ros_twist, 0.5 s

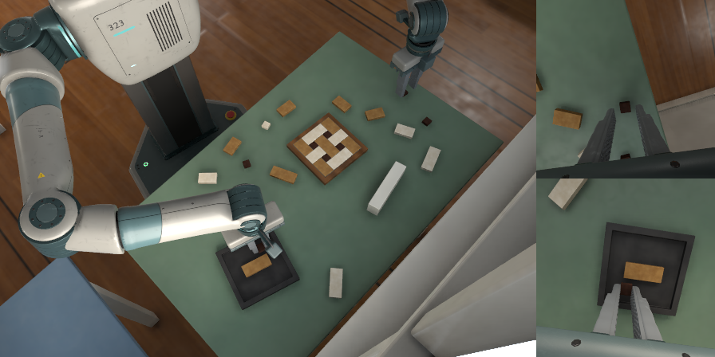R 628 -35 47, -1 0 -100, -10 -100 0, 18. L 472 545 34, 0 0 -100, -4 100 0, 35. Base. Camera 951 -110 1096, -40 16 -90, 54 84 -8

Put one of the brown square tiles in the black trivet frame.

right_twist: {linear: {x: 0.000, y: -0.001, z: -0.008}, angular: {x: 0.00, y: 0.00, z: 0.00}}
right_gripper: {position: 0.013}
left_twist: {linear: {x: 0.000, y: 0.000, z: 0.000}, angular: {x: 0.00, y: 0.00, z: 0.00}}
left_gripper: {position: 0.035}
cmd_vel: {linear: {x: 0.000, y: 0.000}, angular: {z: 0.000}}
